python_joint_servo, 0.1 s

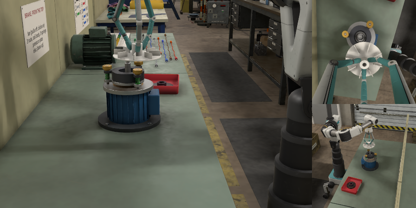R joints 114 39 -98 103 -73 91 83, 469 -87 254, 0 0 -100, -94 34 0, 23, tips 0 -17 199, 16 10 199, -16 9 199. Torso joints 330. Base. Camera 429 1027 466, -1 -95 -32, -100 1 -1
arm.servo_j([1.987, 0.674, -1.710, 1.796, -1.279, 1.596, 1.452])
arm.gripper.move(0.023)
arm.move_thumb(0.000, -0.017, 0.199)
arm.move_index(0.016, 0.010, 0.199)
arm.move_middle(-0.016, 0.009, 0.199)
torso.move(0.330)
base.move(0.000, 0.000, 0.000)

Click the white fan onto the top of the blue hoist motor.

arm.servo_j([2.000, 0.790, -1.719, 1.750, -1.298, 1.647, 1.297])
arm.gripper.move(0.009)
arm.move_thumb(0.000, 0.004, 0.191)
arm.move_index(-0.013, -0.006, 0.186)
arm.move_middle(0.011, -0.007, 0.187)
